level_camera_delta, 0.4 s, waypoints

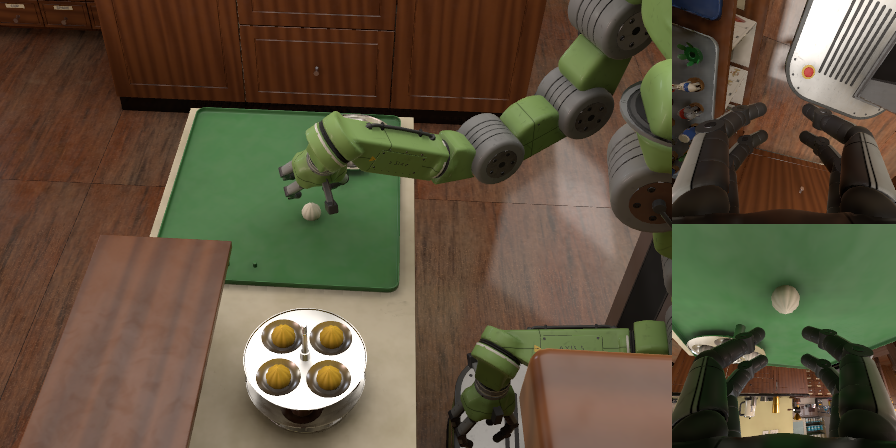R -43 989 1106, -18 82 55, -95 0 -32, 40, tips 19 -28 147, 18 28 147, -18 28 147, -18 -28 147. L 279 1329 782, 0 100 0, 97 0 22, 39, tips 18 27 147, 18 -27 147, -18 -27 147, -18 27 147. Base. Camera 1889, 0 71 71, 100 -1 0

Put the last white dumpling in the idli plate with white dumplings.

R497500496500500500501t500500500i500500500m500500500r500500500 L500500500500500500501t500500500i500499500m500499500r500500500 B500500500
